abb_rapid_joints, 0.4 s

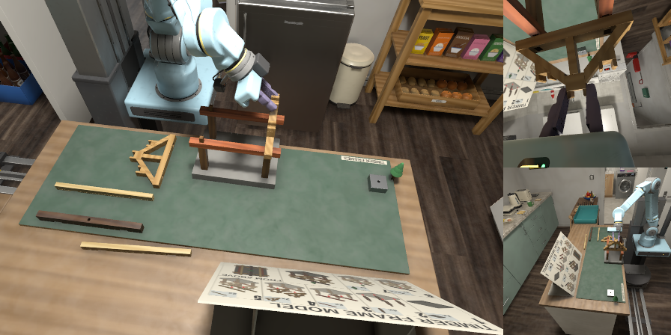R joints 92 11 37 112 35 48 -101, 399 -345 245, 71 -1 -70, 2 100 0, 26. Torso joints 478. Camera 396 -907 727, -3 60 -80, 99 11 4
MoveAbsJ [92.1,11.0,37.5,112.1,35.3,48.4,-100.5], vmax, fine, tool0;
g_MoveTo 26.3;
Set_torso [478.0];

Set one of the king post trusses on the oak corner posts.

MoveAbsJ [91.8,11.2,37.4,112.7,35.4,47.4,-100.5], vmax, fine, tool0;
g_MoveTo 0.0;
